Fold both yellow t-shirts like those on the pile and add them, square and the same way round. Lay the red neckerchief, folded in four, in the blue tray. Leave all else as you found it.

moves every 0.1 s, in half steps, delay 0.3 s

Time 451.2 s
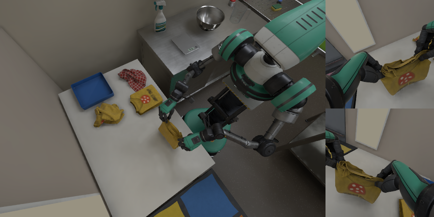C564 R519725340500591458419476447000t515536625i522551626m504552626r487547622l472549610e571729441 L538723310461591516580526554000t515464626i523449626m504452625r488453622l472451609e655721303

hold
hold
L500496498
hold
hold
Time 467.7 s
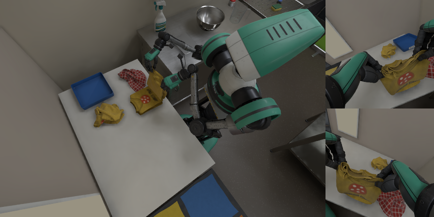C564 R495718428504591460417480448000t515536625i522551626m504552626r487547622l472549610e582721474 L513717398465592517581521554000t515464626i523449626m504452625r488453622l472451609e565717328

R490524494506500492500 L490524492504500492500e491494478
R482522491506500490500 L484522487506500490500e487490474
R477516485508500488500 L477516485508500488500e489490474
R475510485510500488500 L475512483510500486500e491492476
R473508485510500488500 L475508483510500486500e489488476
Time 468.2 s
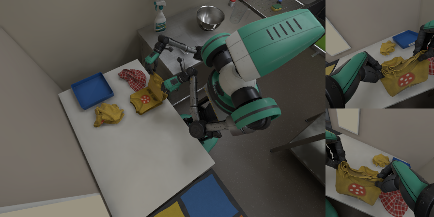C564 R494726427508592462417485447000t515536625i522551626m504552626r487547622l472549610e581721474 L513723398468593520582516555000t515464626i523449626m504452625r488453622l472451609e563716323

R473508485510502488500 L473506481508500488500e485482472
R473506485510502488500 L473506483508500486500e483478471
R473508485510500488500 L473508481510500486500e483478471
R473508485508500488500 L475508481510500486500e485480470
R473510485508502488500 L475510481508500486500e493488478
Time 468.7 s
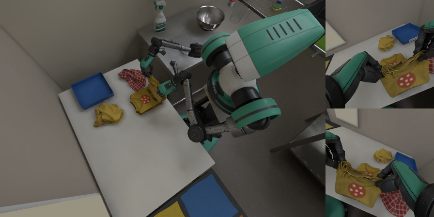C564 R488729423519593470416500446000t515536625i522551626m504552626r487547622l472549610e569716476 L506726393479594527583503556000t515464626i523449626m504452625r488453622l472451609e560712317

R475512485510502488500 L475512483508500488500e500498486
R476512487510500488500 L477514485510502488500
R478514487508500488500 L477516485510502486500
R475514485508500488500 L477516483510500486500
R475516485510500488500 L477516483508500486500
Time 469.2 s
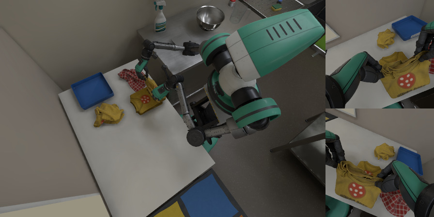C564 R482732418531592477417514446000t515536625i522551626m504552626r487547622l472549610e557712474 L500729389491593535582488555000t515464626i523449626m504452625r488453622l472451609e559710312

R475516485510500488500 L477516483508500488500
R478516487510500488500 L477518485508500488500
R478518487508502488500 L477520485508500486500
R478518487508502490500 L479520485508500486500
R478520487508500490500 L479522485508500488500
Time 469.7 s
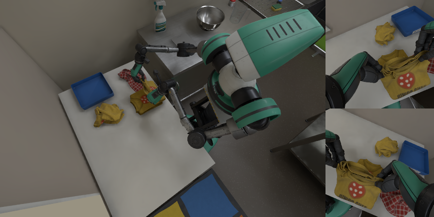C564 R477736414541590484420527447000t515536625i522551626m504552626r487547622l472549610e548711469 L495733386501591542580474554000t514464626i523449626m504452625r488453622l472451609e559710310

R478520487508500490500 L479522483508500490500
R480520487508500488500 L479522485508500490500
R480520489508500490500 L481524485508500488500
R480522489508500490500 L482526487508500488500
R480524489508500490500 L482526487508500488500
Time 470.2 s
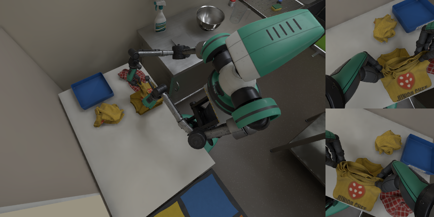C564 R471741410552585491424541449000t515536625i521551626m504552626r487547622l472549610e538709459 L489739382512586549576460551000t514464626i523449626m504452625r488453622l472451609e559711310

R480524489510500490500 L482526487508500488500
R480524489510500490500 L482524487506502490500
R482522489508500490500 L484526487506502490500
R482524489506500492500 L484526487506500490500
R482524491506500492500 L486526488506500490500e494492504
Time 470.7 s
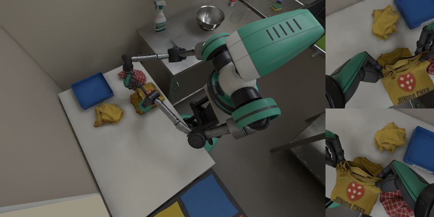C564 R466748407561579498430553452000t515536625i522551626m504552626r487547622l472549610e530705450 L484745379521580556571448548000t514464626i523449626m504452625r488453622l472451609e559710312

R484526491506500492500 L486528490506500492500e490486498
R484526491506500494500 L486528488504500492500e490482498
R484524491506500494500 L488526488504500492500e490482500
R486520492504500496500 L490522492504502494500e492486504
R492514496504500496500 L494518492502502496500e492488500
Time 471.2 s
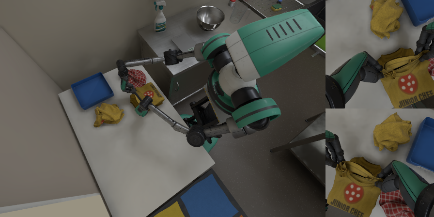C564 R463754404567574502435561455000t515536625i521551626m504552626r487547622l472549610e525701441 L480751377528575560567440544000t514464626i522449626m504452625r488453622l472451609e557708313

R494510498 L496512494502500496500e494490498
R496504498502500500500 Le496494498
hold
L502502498
hold
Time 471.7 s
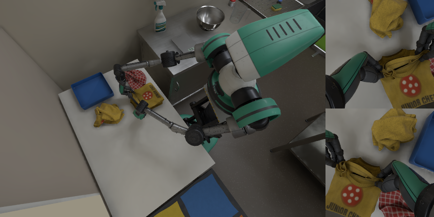C564 R460759402571570505438566457000t515536625i521551626m504552626r487547622l472549610e520695431 L478756374532571563563435542000t514464626i523449626m504452625r488453622l472451609e554704313

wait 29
R500500500 L502502498498502500500
R498502500498500502500 L500504498496502502500e498494496
R496502498496500504500 L498506498496502504500e498492492
R496502498496500506500 L496506496496502506500e498494492
R494504498496500506500 L498506496494500506500
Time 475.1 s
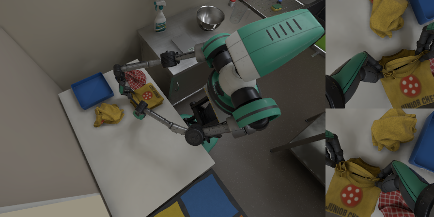C564 R460759402571571505437565457000t515536625i521551626m504552626r487547622l472549610e521695431 L477756374532572562564435542000t514464626i523449626m504452625r488453622l472451609e554703313

R494504498496500506500 L498506496494500506500
R496502498496500506500 L498506496494502504500
R496502500 L498506496496502504500
R496502500498500502500 L498504498
R498500498498500502500 L500504498498500502500
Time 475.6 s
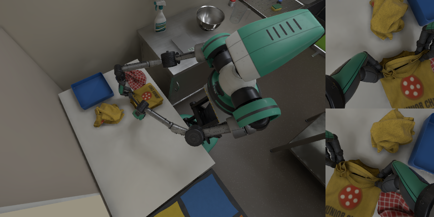C564 R459760401567574503434561455000t515536625i521551626m504552626r487547622l472549610e522697433 L476758374528575559567440544000t514464626i523449626m504452625r488453622l472451609e554703312

hold
L502502498
L502502498498502500500
hold
hold
